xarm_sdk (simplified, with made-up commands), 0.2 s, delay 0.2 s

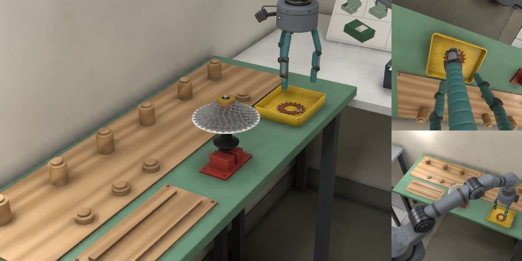R 612 -368 87, 1 1 -100, -86 50 0, 83. Base. Camera -40 1022 775, 50 -72 -48, -83 -55 -3
arm.set_servo_cartesian([611.9, -368.3, 87.3, -179.8, 0.7, -120.2])
arm.set_gripper_position(553)
base.move(0.0, 0.0, 0.0)

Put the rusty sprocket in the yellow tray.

arm.set_servo_cartesian([573.5, -361.6, 160.0, -180.1, 0.3, -120.3])
arm.set_gripper_position(660)
